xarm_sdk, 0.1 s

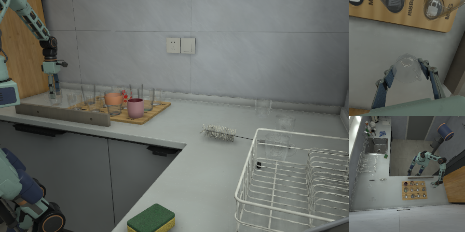R 385 424 69, 0 0 -100, -61 -80 0, 73. Base. Camera -111 -1201 447, 61 72 -31, 76 -65 -1
arm.set_servo_cartesian([384.7, 423.8, 68.6, 179.8, 0.1, -37.3])
arm.set_gripper_position(451)
base.move(0.0, 0.0, 0.0)

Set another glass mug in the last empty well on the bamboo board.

arm.set_servo_cartesian([384.4, 423.3, 68.7, 179.9, 0.1, -37.3])
arm.set_gripper_position(348)
base.move(0.0, 0.1, 0.0)
